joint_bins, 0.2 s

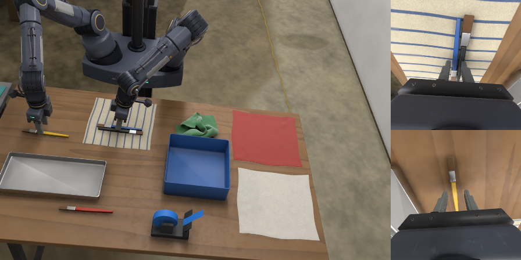R joints 18 43 18 78 -36 63 -73, 554 -290 40, 0 0 -100, -100 8 0, 40. L joints -9 51 21 88 -33 52 -45, 494 -10 31, -1 -17 -98, 100 -2 0, 26. Torso joints 405. Base. Camera 1630 169 1248, -68 8 -73, -2 99 12

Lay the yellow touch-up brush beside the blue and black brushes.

128 131 127 129 127 124 129 89 128 122 130 127 131 135 126 67 128 128 128 128
